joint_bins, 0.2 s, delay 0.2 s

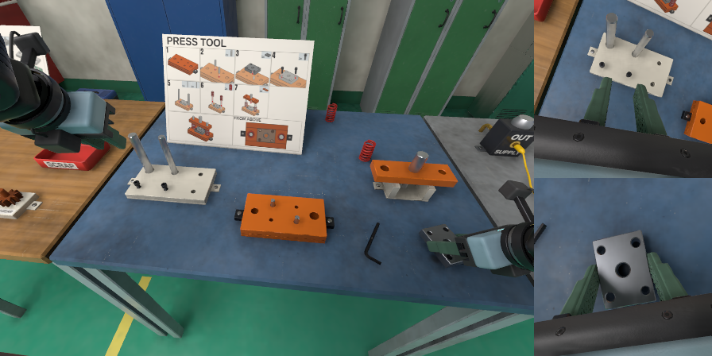R joints 71 77 -55 127 -120 59 32, 477 -325 25, 49 19 -85, 35 -94 0, 58. L joints 125 69 -79 128 73 -89 -114, 493 323 206, 54 8 -84, 15 -99 0, 28. Torso joints 401. Base. Head 7 46. Camera 196 9 457, 69 8 -72, 12 -99 0

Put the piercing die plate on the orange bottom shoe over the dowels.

139 103 129 124 139 143 106 111 128 128 128 128 128 128 128 64 128 128 128 128 128 128
